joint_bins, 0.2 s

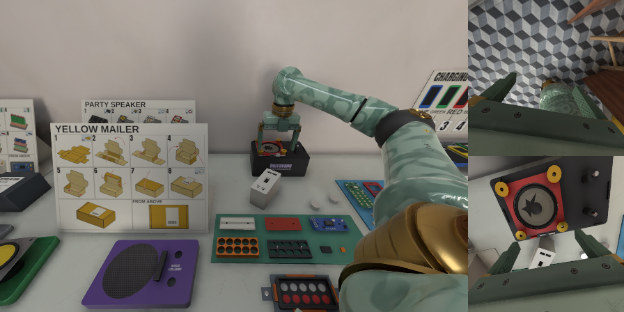R joints 114 82 -89 90 136 -125 96, 461 -536 955, 1 1 -100, -69 -72 -1, 106. L joints 46 66 -71 113 78 -81 83, 380 327 640, 0 0 -100, 17 -99 0, 110. Torso joints 217. Base. Head -44 34. Camera 184 -62 1269, 60 -58 -56, -69 -72 0

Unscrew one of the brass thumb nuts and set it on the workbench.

122 109 131 89 121 132 104 246 128 128 128 128 128 128 128 255 128 128 128 128 128 128
